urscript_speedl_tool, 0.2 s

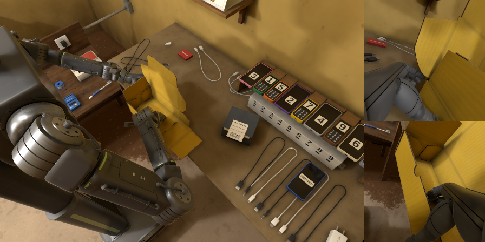R -184 797 481, -3 99 -13, 12 13 98, 81, tips 13 -7 103, 17 89 104, 5 88 105, -11 90 102, -23 88 86. L -229 766 671, 54 41 -73, -81 1 -59, 81, tips 10 11 103, 17 -83 106, 3 -82 105, -11 -83 102, -23 -81 89. Base. Camera 1668, -7 84 54, 100 9 0

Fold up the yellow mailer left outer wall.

speedl(in_tool([-0.003, 0.000, 0.001, 0.00, 0.00, 0.00]), a=5) # right
rq_move(0) # right
set_thumb([0.000, 0.000, 0.000]) # right
set_index([0.000, 0.000, 0.000]) # right
set_middle([-0.004, 0.005, -0.001]) # right
set_ring([0.000, 0.000, 0.000]) # right
set_little([0.000, 0.000, 0.000]) # right
speedl(in_tool([0.002, -0.003, 0.007, -0.24, 0.01, 0.12]), a=5) # left
rq_move(44) # left
set_thumb([0.004, -0.015, 0.003]) # left
set_index([0.000, 0.000, 0.000]) # left
set_middle([0.000, 0.000, 0.000]) # left
set_ring([0.000, 0.000, 0.000]) # left
set_little([0.000, 0.000, 0.000]) # left
set_base([0.000, 0.000, 0.00])
